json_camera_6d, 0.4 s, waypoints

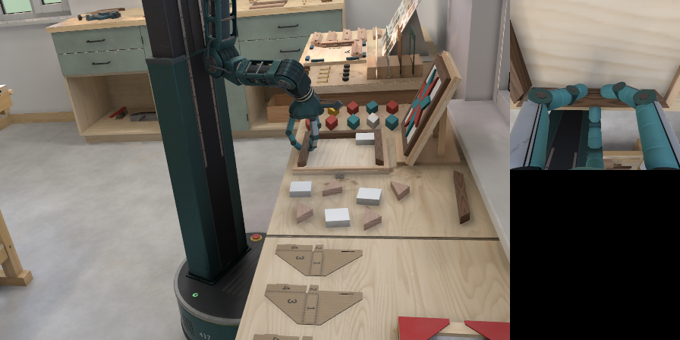R 156 -74 1502, 8 90 42, -63 37 -69, 25, tips 0 -21 151, 16 9 150, -21 12 152. Base. Camera 635, -11 -90 -43
{"arm": {"position": [0.156, -0.074, 1.502], "rotation": [0.777, 0.208, -0.595, -0.625, 0.372, -0.686], "gripper": 0.025, "thumb": [0.000, -0.021, 0.151], "index": [0.016, 0.009, 0.150], "middle": [-0.021, 0.012, 0.152]}, "base": [0.000, 0.000, 0.000]}

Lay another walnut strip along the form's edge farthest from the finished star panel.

{"arm": {"position": [0.153, -0.074, 1.503], "rotation": [0.779, 0.215, -0.590, -0.623, 0.374, -0.687], "gripper": 0.041, "thumb": [0.000, -0.029, 0.153], "index": [0.025, 0.015, 0.153], "middle": [-0.024, 0.014, 0.152]}, "base": [0.000, 0.000, 0.000]}
